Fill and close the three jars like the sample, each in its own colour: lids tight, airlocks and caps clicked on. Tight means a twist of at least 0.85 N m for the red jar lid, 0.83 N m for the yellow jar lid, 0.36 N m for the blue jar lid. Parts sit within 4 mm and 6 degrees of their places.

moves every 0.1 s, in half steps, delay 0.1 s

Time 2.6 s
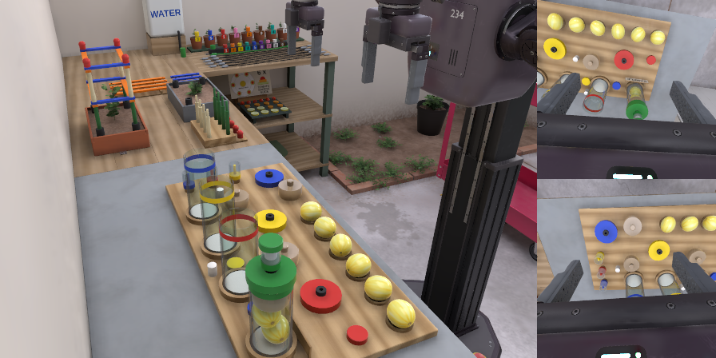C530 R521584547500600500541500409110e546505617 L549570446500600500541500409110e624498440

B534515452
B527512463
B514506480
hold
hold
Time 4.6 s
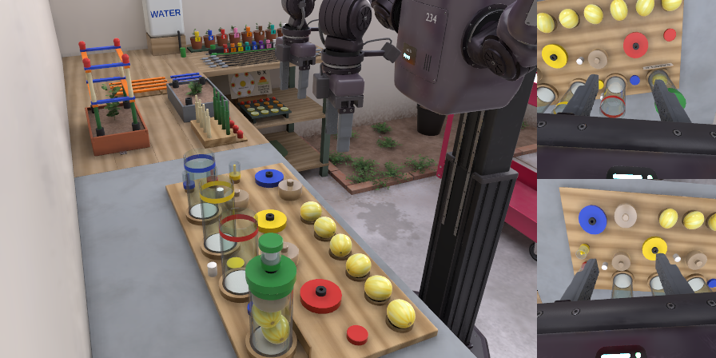C530 R516606535496600498556500417066e534511607 L531596444501600500512500401066e600510416

R533600425489434508500 L545616486500532500500e502580451
R533600425487432507500 L545616489499532501500e503584458
R533600425487432507500 L545616489499532501500e504594462
R536600425487436504500 L545616489500532500500e509598466
R534600427487440504500e461584429 L545616489500530500500e517596472
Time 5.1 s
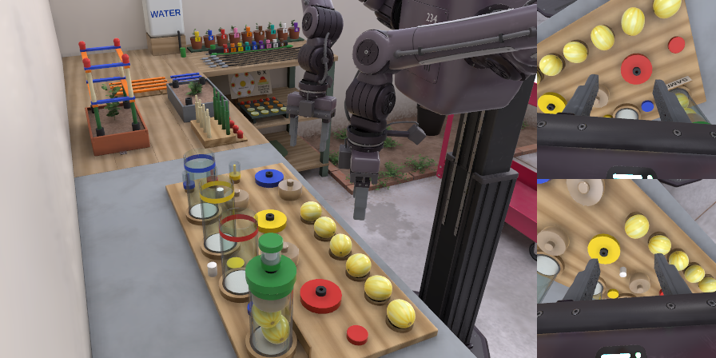C530 R525634514494599484594500465066e521521585 L544629440500600500482500402066e602534402

R533598428489446503500e466598438 L544614487499524501500e523590480
R530592434490454501500e478596443 L542606489499520501500e523576486
R524570451493470501500e486582460 L534580495500514500500e514550492
R517546469496486501500 L523552497500506500500e508528497
R507522487 L511524500e503514500
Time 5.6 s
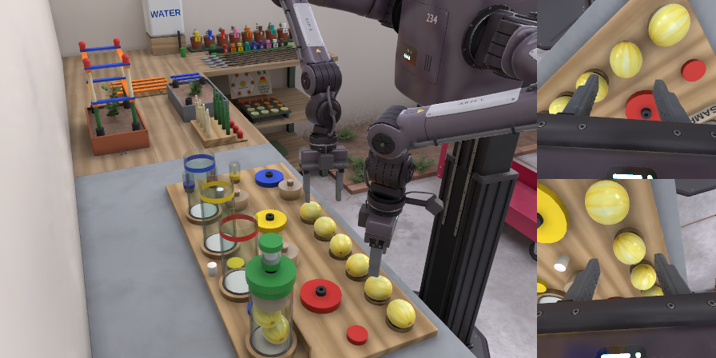C530 R533659495502597475600500510066e514544568 L554658436500600500461500408066e607555398

hold
R500498503 L501498504
hold
hold
L501498501
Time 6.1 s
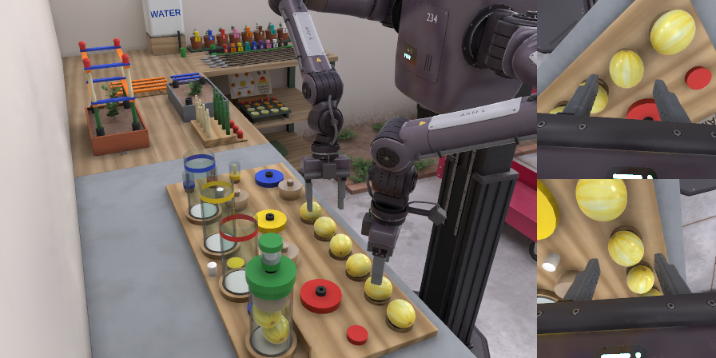C530 R534662493503597474599500512066e514547566 L556662436500600500460500408066e608557397

hold
R501496504 L501496504
L501496504
hold
hold
L503528500
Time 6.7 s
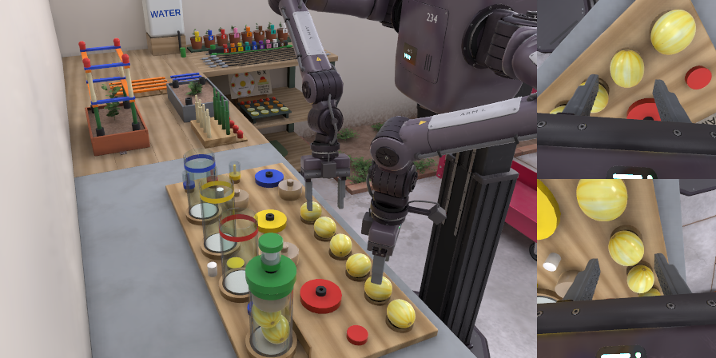C530 R534661493502597474599501512066e514547567 L556662436500600500460500408066e608557397

L503556500
L503556500e482528504
L501538501
L501518501
L501504501
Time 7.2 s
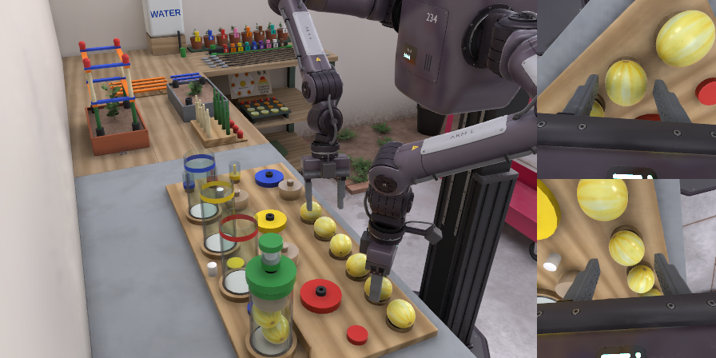C530 R534661493503597474599500511066e514547567 L556673436500600500460500408066e605562398

hold
L501498504500500500497
hold
hold
hold
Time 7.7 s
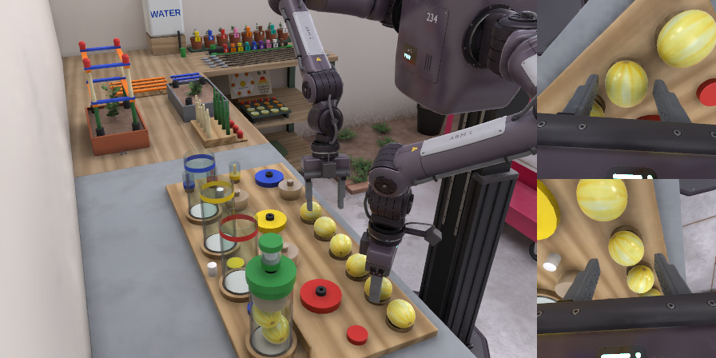C530 R534661493503597474599500511066e514547567 L556673436500600500460500408066e605562398

L501498501500500500497
hold
L501498501499500501497
hold
L503498503500500500497
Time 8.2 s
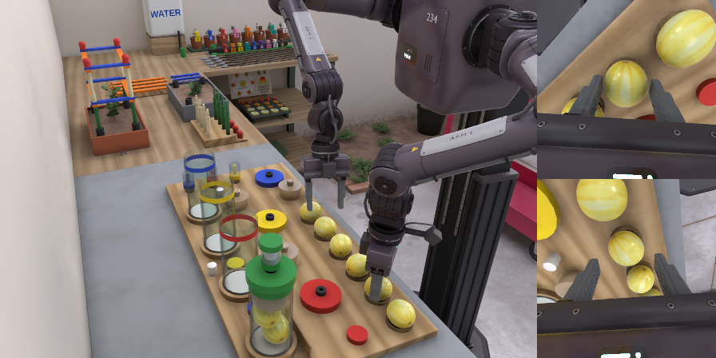C530 R534661493503597474599500511066e514547567 L556673436500600500460500408057e605562398

hold
L501498501500500500497
hold
L500498503500500500497
hold
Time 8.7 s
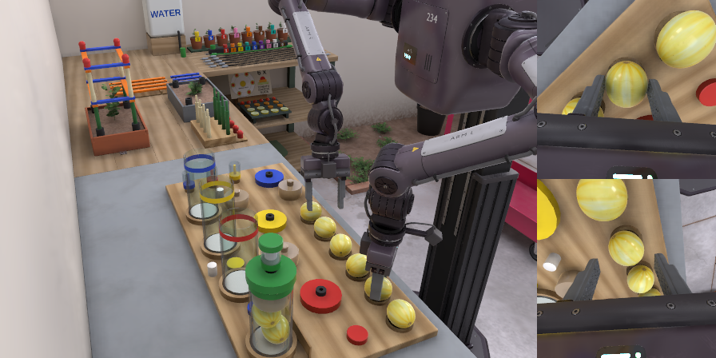C530 R534661493503597474599500511066e514547567 L556673436500600500460500408051e605562398

hold
L501498501500500500497
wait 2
L501482501
L501466501
L500458503499502501500
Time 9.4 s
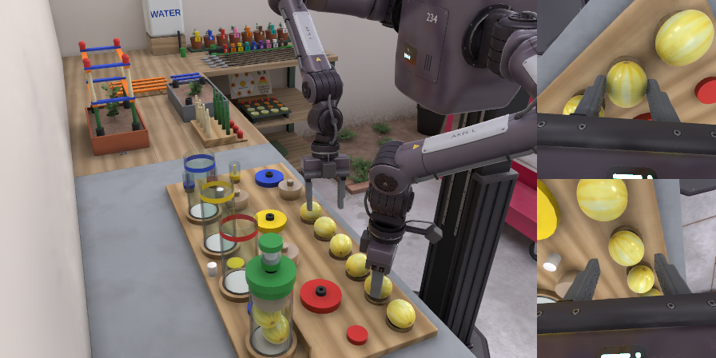C530 R534661493503597474599500511066e514547567 L556671436500600500460500408049e605562398

L497456503499506501500
L494456503500508500500
L489452506500510500500
L476432507499514499500
L459410507499522499500
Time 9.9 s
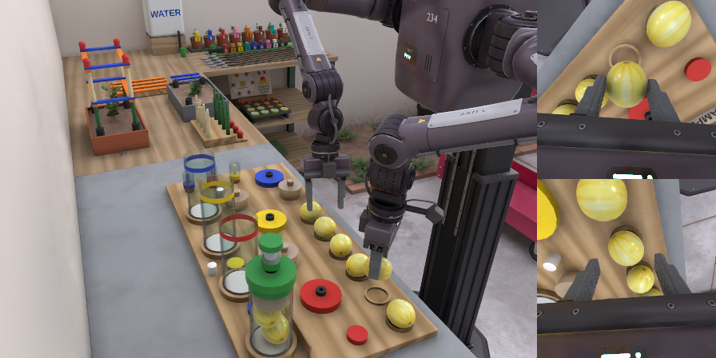C530 R534661493503597474599500511066e514547567 L554658436499600500454500411049e609559397

L439402510500528500500e458460508
L424404514500532500500e433442518
L411412515500534500500e423426528
R500500503 L402422515500536500500e415420542
L397432515499536499500e413434549
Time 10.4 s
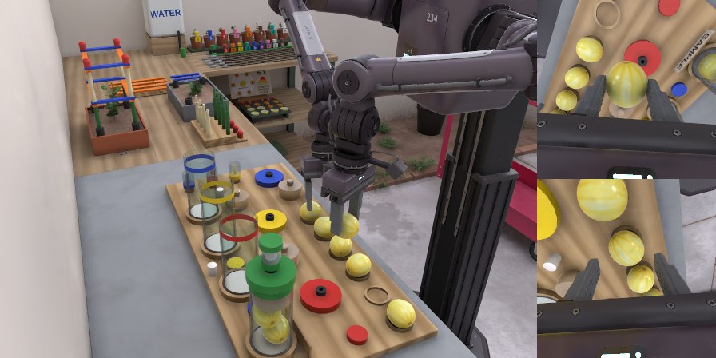C530 R534662493503597474599500511066e514547567 L533634439500600500431500428049e596545401

L391442515500536500500e412452556
L384460516500534500500
L381476516499532501500
L383492518499528501500
L388504518499524501500
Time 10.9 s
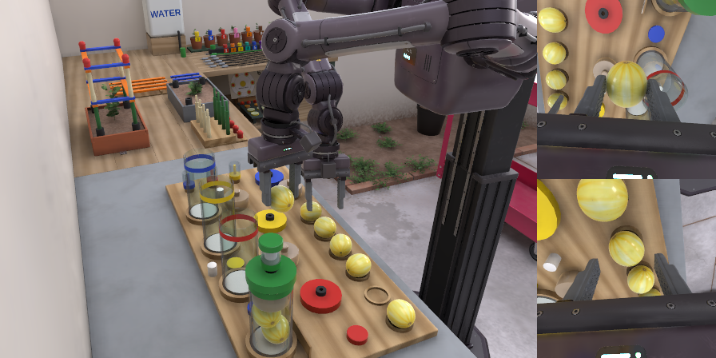C530 R534662493503597474599500512066e514547566 L502622443501600500411500454049e572533417

L417516512500516503500
L452520508
L482512501
L497502500499500501500
hold
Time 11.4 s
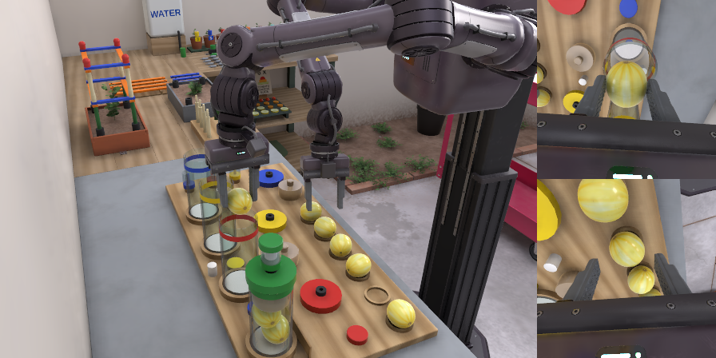C530 R534662493503597474599500512066e514547566 L485625445500600500407500463049e557537432

L504500501
hold
hold
L504500501
hold
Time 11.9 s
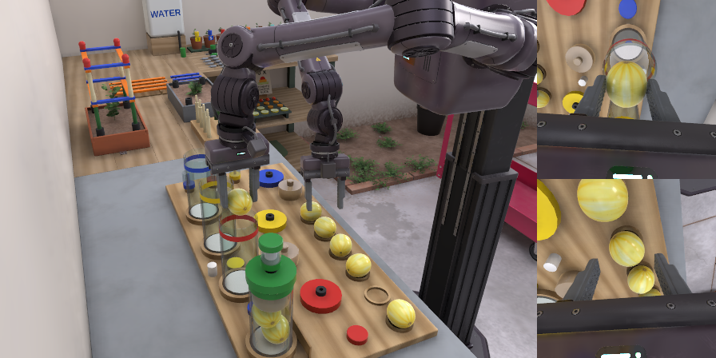C530 R534662493503597474599500511066e514547566 L485626445500600500407500463049e557537432

hold
hold
L507508501
L508518500
L508524500e491510506
L504524501
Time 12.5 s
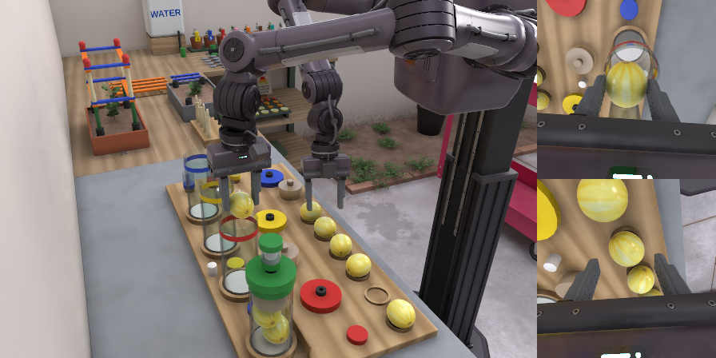C530 R534662493503597474599500511066e514547566 L486627445500600500407499463049e557538431

L503520503
L503514503500500500515
L501506501
hold
L503498503
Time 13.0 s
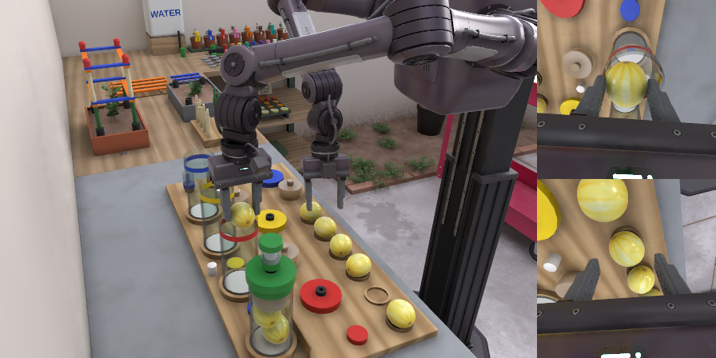C530 R534662493503597474599500511066e514547566 L486633445500600500407500463049e557540431

hold
hold
hold
hold
hold
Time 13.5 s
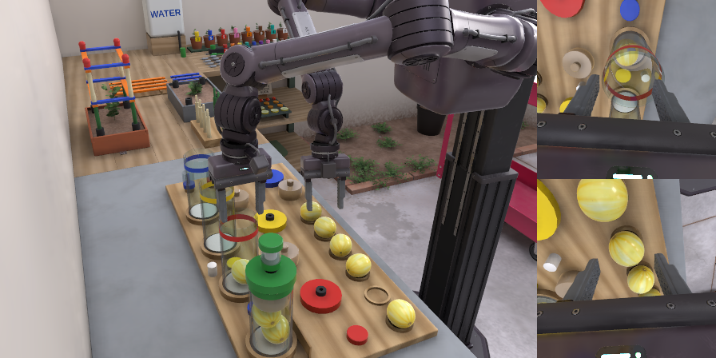C530 R534662493503597474599500512066e514547566 L486633445500600500407500463064e557540431

hold
R504528490 L514482503
R506554480e500556475 L531468506
R507556482e500560483 L566474510
R504542490500500500497e500550494 L603488516
R504522496 L620502519
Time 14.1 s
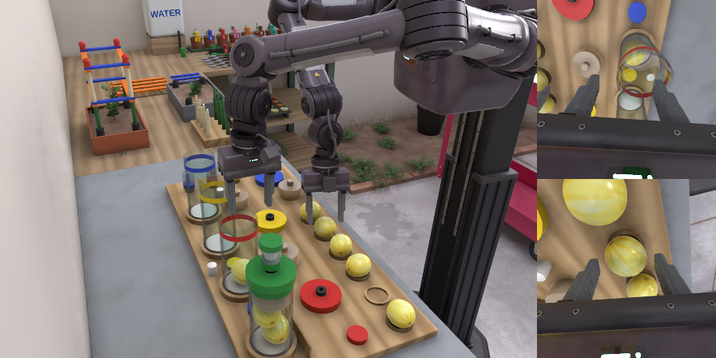C530 R534671490503597474599500512066e514555563 L493629446500600500407499463064e562537425

L622518520
L617540522e554516455
R499498501500500500497 L609558522e544522465
L600572519e534536469
R500498503500500500497 L595580516e527542473
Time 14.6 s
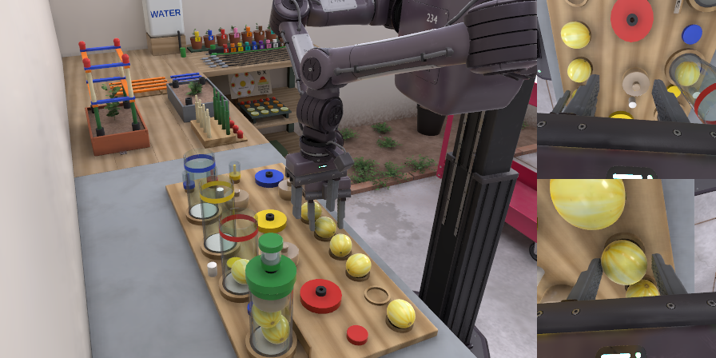C530 R535674489503597475599500512060e514559562 L525637450499600499407499463064e580539410

L589584516501500499500e524554476
R501500501500500500497 L581582516e524560479
L558566510
R501498504500500500497 L534546506
R500498503 L514522506e503522497
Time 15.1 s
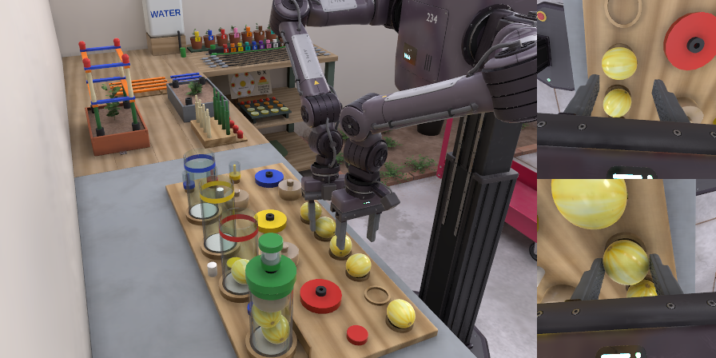C530 R535674489503597475599500512055e514559562 L547659454500600500407500463064e587552404

Le501514499
R503498503499500501497 L501498501
R503498503
hold
hold
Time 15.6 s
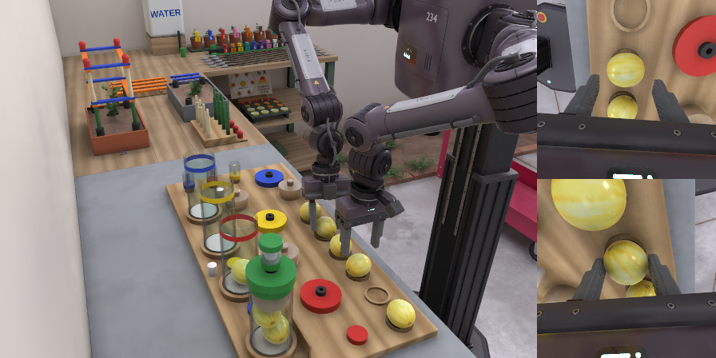C530 R535674489503597474599500512052e514559562 L548662454500600500407500463064e587555403

hold
L500498503
L499496504
hold
L501498501
hold
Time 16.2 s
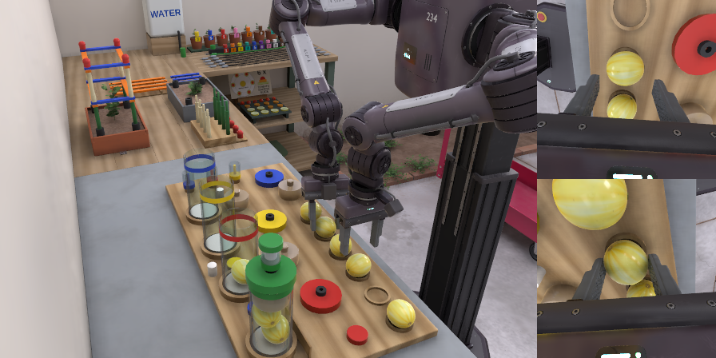C530 R534674489503597474599501512052e514559562 L548662454500600500407500463064e587555403

hold
R501476501
R500454503
R496446504500502500500
R490442507500504497500
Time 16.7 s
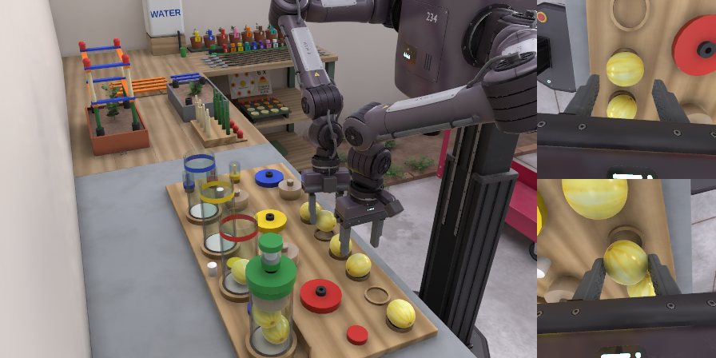C530 R534667489502597474599501512052e514556564 L548662454500600500407500463064e587555403

R479428510500504497500e498450530
R466414514500506500500
R448408521500508500500
R432408525500508500500
R419416529500510500500e510450550
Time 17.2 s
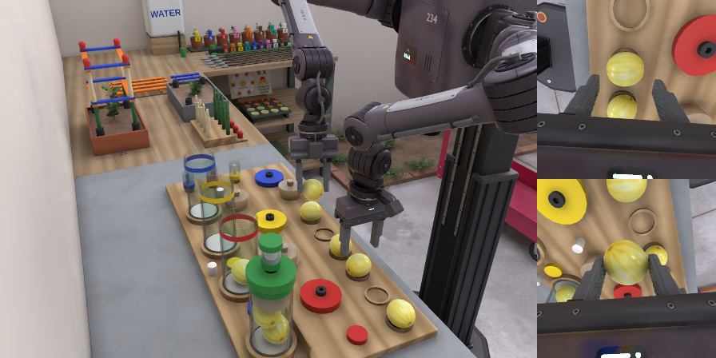C530 R524646493502597474600500506052e513543574 L548662454500600500407500463064e587555403

R411426532500512500500
R404432533500510500500
R399440535500510500500
R395452536500512500500e508482520
R391464540501510501500e506486509
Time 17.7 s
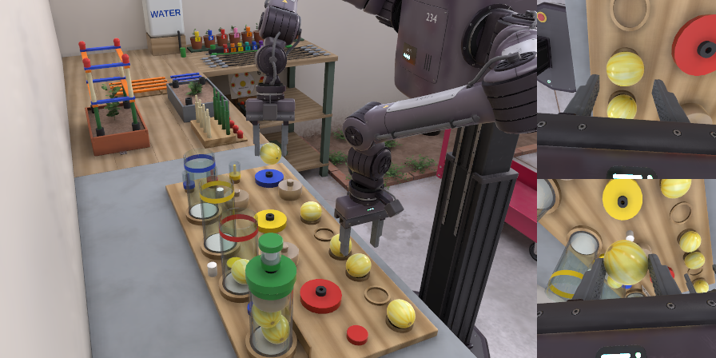C530 R498627502500597474600499495052e516532587 L548662454500600500407500463064e587555403

R388476540500510503500e501496499
R387488539500510500500
R388498538500508500500
R397506535499506501500
R425514524499504501500
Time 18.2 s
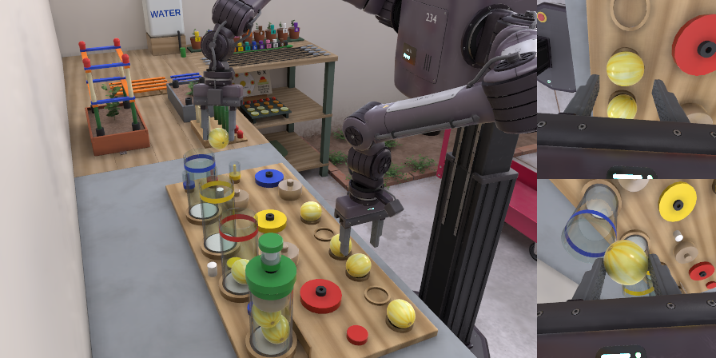C530 R466623512497597474599499487052e516532587 L548662454500600500407500463064e587555403

R455518514
R483510506501502501500
R497502503
hold
hold
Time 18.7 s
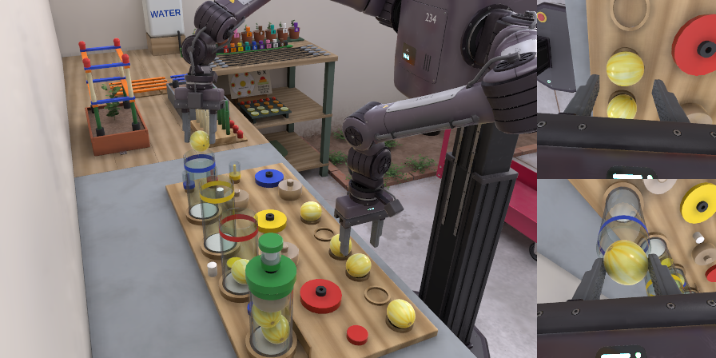C530 R457626514497597475599500485052e515536582 L548662454500600500407500463064e588555403

hold
hold
R504498501
hold
R504498501
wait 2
R503506500
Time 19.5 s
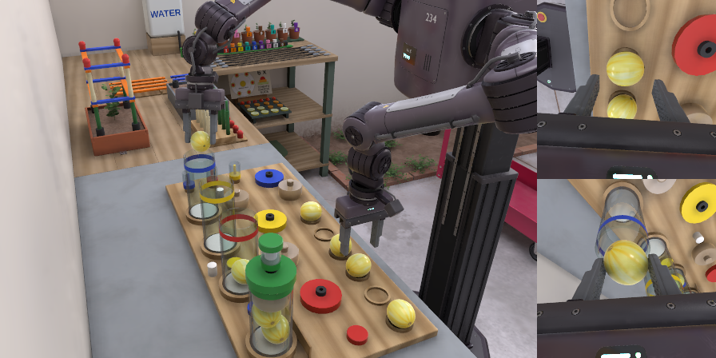C530 R457626514496597475599500485052e515536582 L548662454500600500407500463064e588555403

R506516497
R506520497
R503520500
R503518503
R501514504500500500512
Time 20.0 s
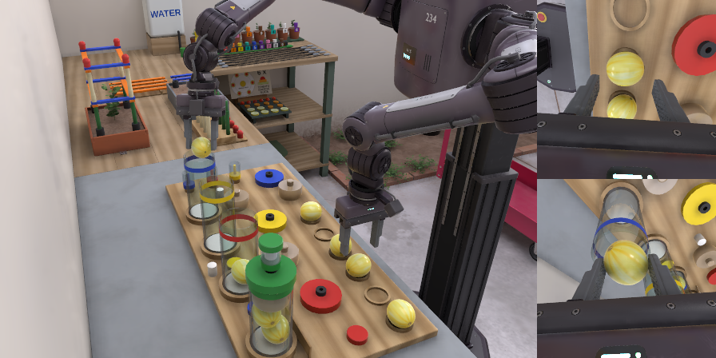C530 R458631513496597475599500485052e514538581 L548662454500600500407500463064e588555403

R501506504
hold
hold
hold
hold
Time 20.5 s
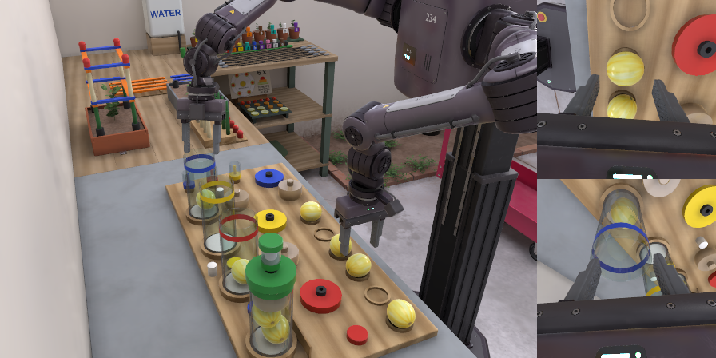C530 R458633514497597475599500485064e514540581 L548662454500600500407500463064e588555403

R501500501
R504498501
R513488504 L509498486
R521474507500498500503 L520498463
R551474503503496500500 L531496441
R585482498506494500500 L537496427
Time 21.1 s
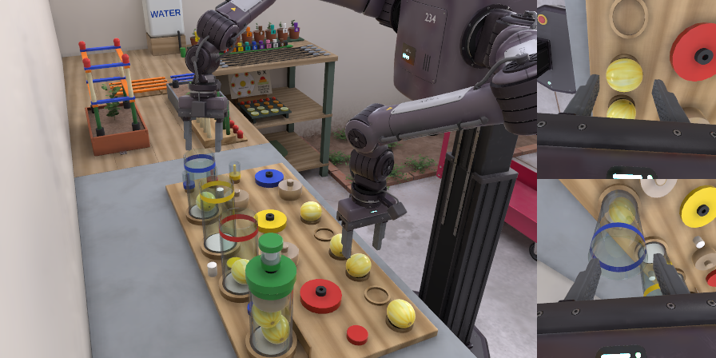C530 R460630514497597475599500485064e514538583 L550662450500600500407500463064e592555401

R606494493508492500500 L531498435e575514482
R616506492510490499500 L523498455e551514492
R613520492513488499500 L511498477e523506497
R608536495513486499500
R603550493513486499500e496506467
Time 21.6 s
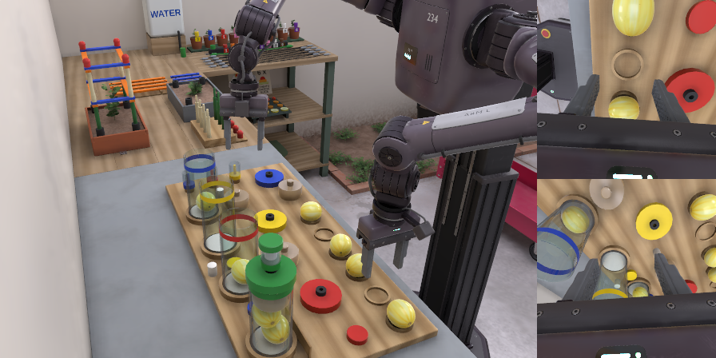C530 R487630512498599483600501494067e516533588 L557661435500600501407500463064e610558397

R599560495513486499500e493516456
R596566495514486500500e492524446
R591572495511488500500e492532443
R583576496510490501500
R575574496508490500500
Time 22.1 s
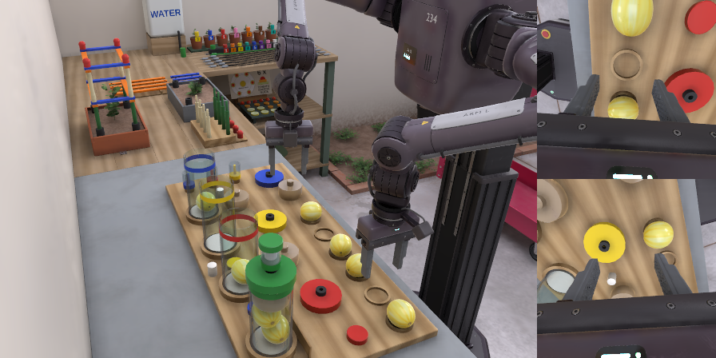C530 R514647509500600495600500507067e514538576 L556661435500600500407500463064e610558397

R557560497506494500500
R533542499
R516522501500498500500
R506508503 L503498503
hold
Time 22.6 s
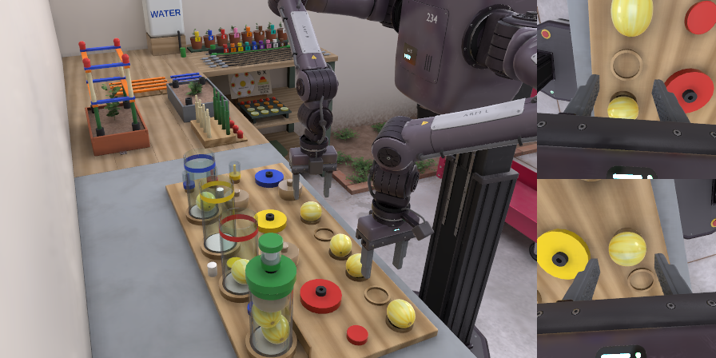C530 R527662508500600500599500512067e514548566 L556661435500600500407500463064e610558397

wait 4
R500498503
hold
hold
L491498523
L481498547
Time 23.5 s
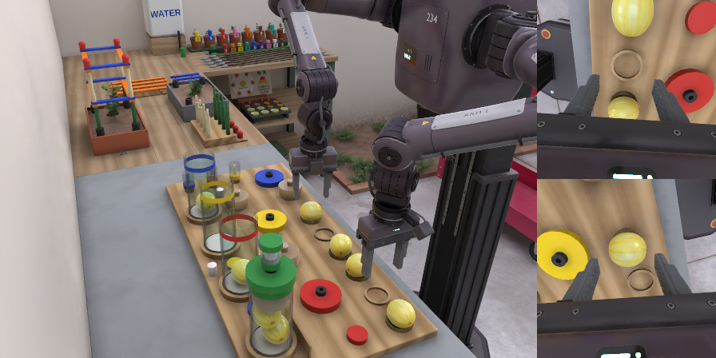C530 R526662508500600500599500512067e514548567 L556661435500600500407500463064e610558397

L473498566
L470498578
L474498565e426498522
L486498542
L494498520
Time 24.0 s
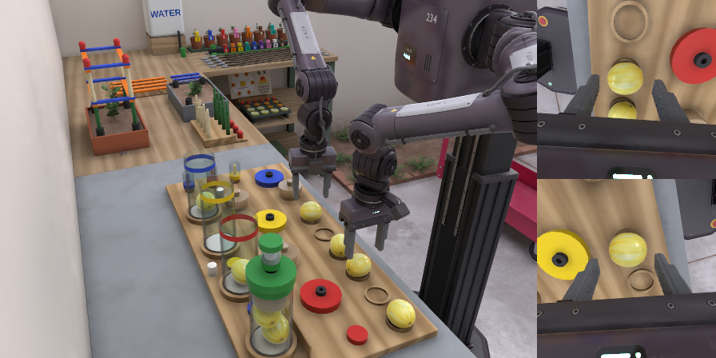C530 R526662508500600500599500512067e514548567 L549661451500600500407500463064e592558401

hold
hold
hold
L510498482
L521498459
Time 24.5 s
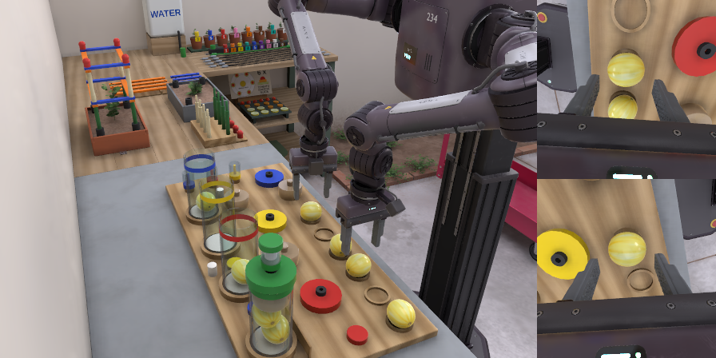C530 R527662508500600500599500512067e514548566 L549661454500600500407500463064e589558402

L531500438
L534500429
L529498441
L519498462
L507498484
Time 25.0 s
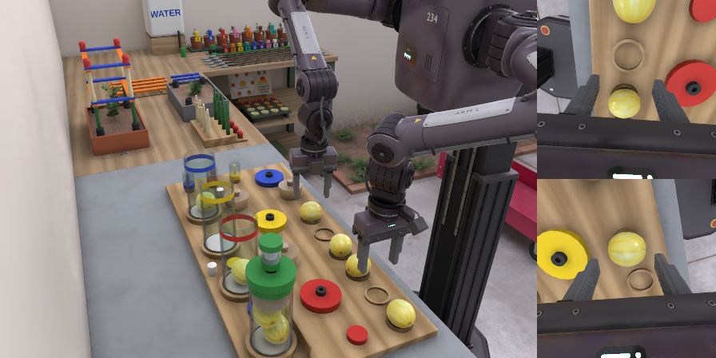C530 R527662508500600500599500512067e514548566 L556661438500600501407500463064e608558398

L503498497
R500498503
hold
hold
hold
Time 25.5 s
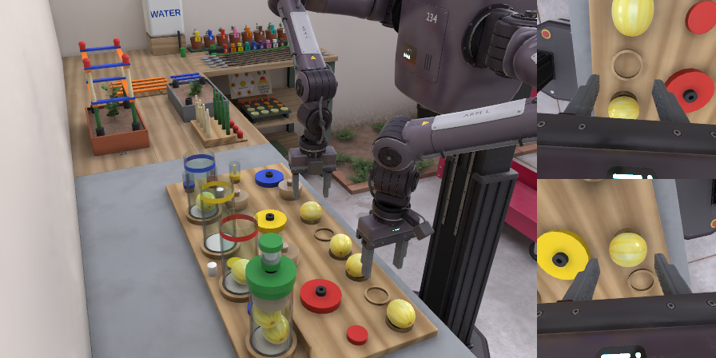C530 R526662508500600500599500512067e514548567 L556661436500600500407500463064e610558397

hold
hold
hold
L493498524
L484498547
L473498566e421496517
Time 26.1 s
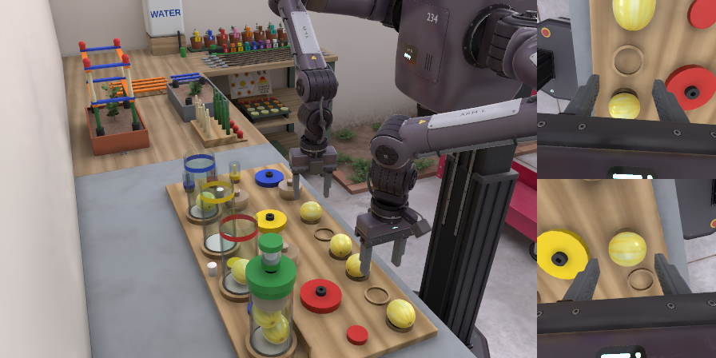C530 R527662508500600500599500512067e514548567 L555661439500600500407500463064e608558397

L467498575
L473498564
L484498544
R504498501 L494498523
L501498507
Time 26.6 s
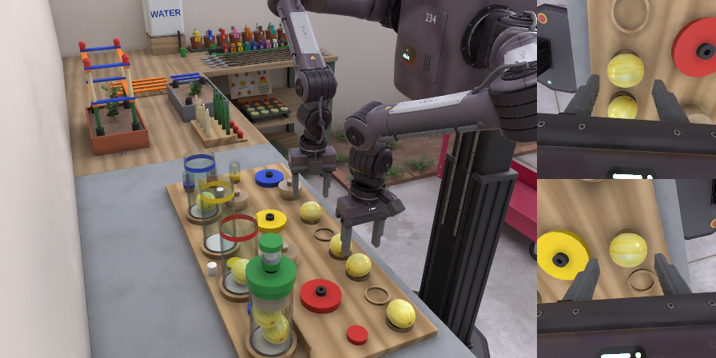C530 R526662508500600500599500512067e514548567 L549661454500600500407500463064e590558402

hold
L501498501
L500504503
L501530501
L500554500
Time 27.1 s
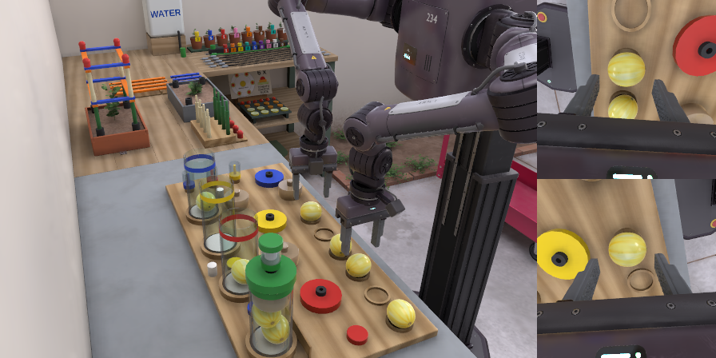C530 R526662508500600500599500512067e514548567 L549662454500600500407500463064e589558402

L500556500
L501542501
L503522503499500501500e489508506
Le490496504
hold
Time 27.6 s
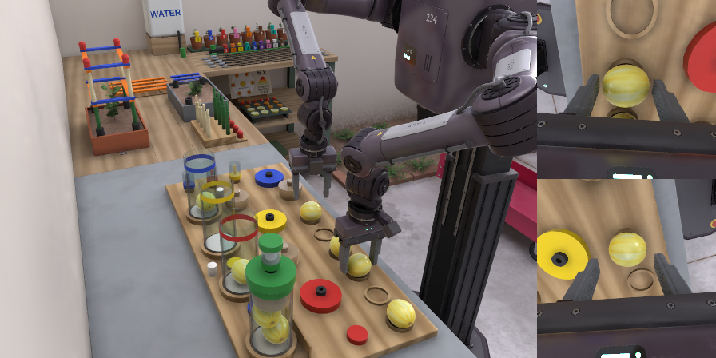C530 R526662508500600500599500512067e514548567 L549674454500600500407500463064e586564404

L500496503500500500497
L501498501
hold
hold
hold
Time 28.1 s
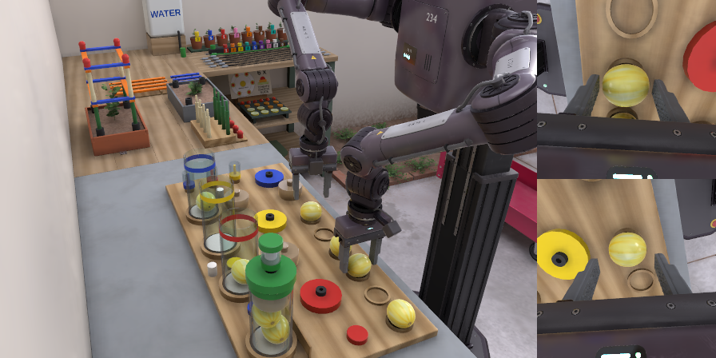C530 R526662508500600500599500512067e514548566 L549674454500600500407500463063e586563404

L501498501500500500497
hold
L500500503500500500497
hold
L503498503500500500497
